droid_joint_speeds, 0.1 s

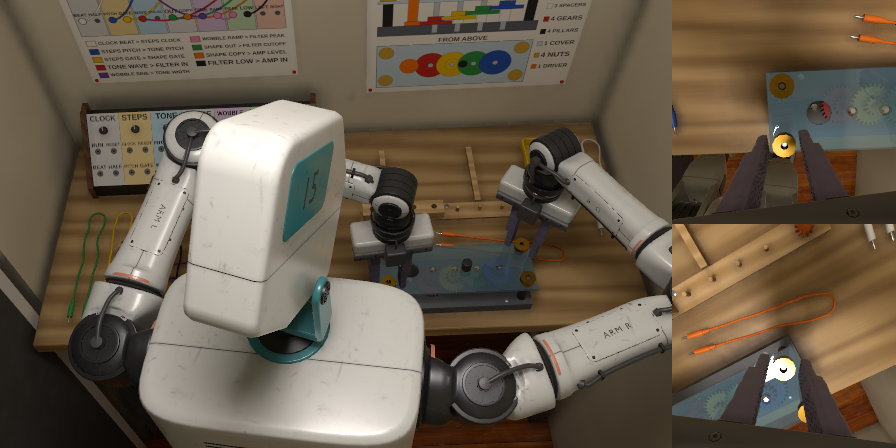R joints 105 67 -104 106 -84 89 -115, 435 -348 95, 0 0 -100, -46 -89 0, 37. L joints 106 -7 -99 93 105 -79 112, 330 -111 95, 0 0 -100, 26 -97 0, 37. Torso joints 364. Base. Camera -299 -128 1178, 56 10 -82, 13 -99 -3

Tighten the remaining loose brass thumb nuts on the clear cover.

[-0.10, -0.02, 0.10, -0.03, -0.02, 0.03, -1.48, 1.00, 0.03, -0.01, -0.05, -0.06, 0.10, 0.04, 1.32, 1.00, 0.000, 0.000, 0.000, 0.00]
